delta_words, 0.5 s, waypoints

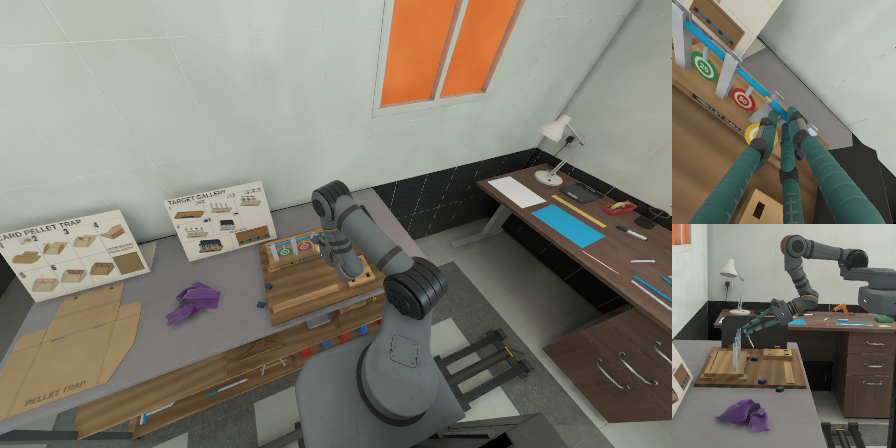R -65 759 632, -36 47 80, -10 -88 47, 18. Base. Camera 919, 0 73 68, 100 0 0

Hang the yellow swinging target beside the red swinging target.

R right 8 up 3 away 34 tipaway 11 cw 1 tipright 2 close 18 B500500500
